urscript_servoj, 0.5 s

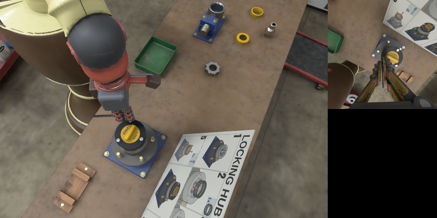R joints 36 8 32 95 0 44 120, 462 -313 192, 0 -1 -100, 41 -91 1, 4. Torso joints 259. Camera 629 -487 726, -13 38 -91, 94 35 1
servoj([0.6259, 0.1393, 0.5640, 1.6556, -0.0086, 0.7748, 2.0943])
rq_move(247)
set_torso([0.259])

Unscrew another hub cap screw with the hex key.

servoj([0.6182, 0.1353, 0.5703, 1.6618, -0.0148, 0.7648, 2.6871])
rq_move(255)
